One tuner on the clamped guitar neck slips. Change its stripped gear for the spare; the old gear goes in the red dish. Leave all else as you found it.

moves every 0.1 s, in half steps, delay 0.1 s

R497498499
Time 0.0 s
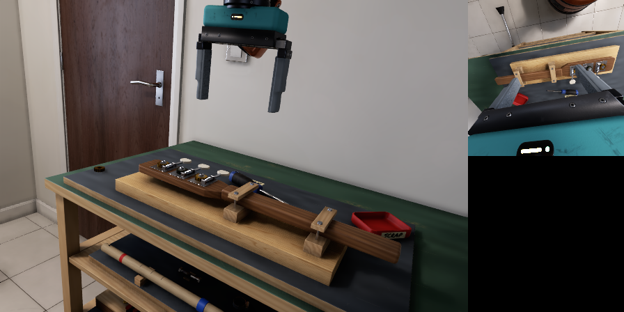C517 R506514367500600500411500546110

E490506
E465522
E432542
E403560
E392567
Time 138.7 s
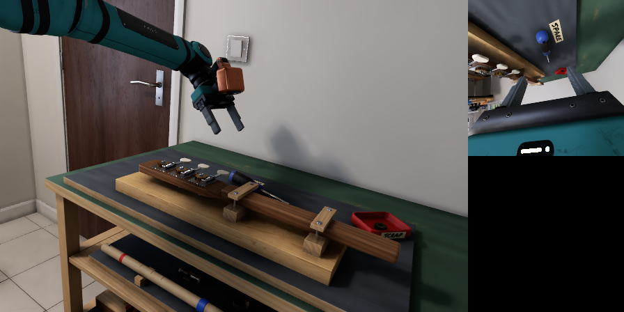C517 R504543450553571453567500574080

hold
hold
hold
hold
hold
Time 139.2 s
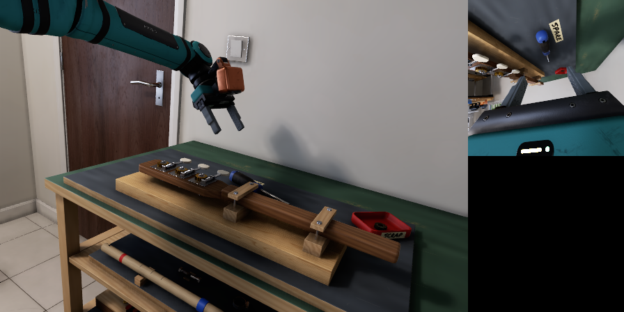C517 R504543450553571453567500574080

hold
hold
hold
hold
hold
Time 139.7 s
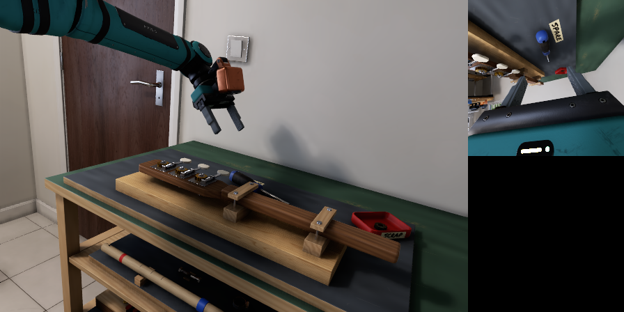C517 R504543450553571453567500574080

done
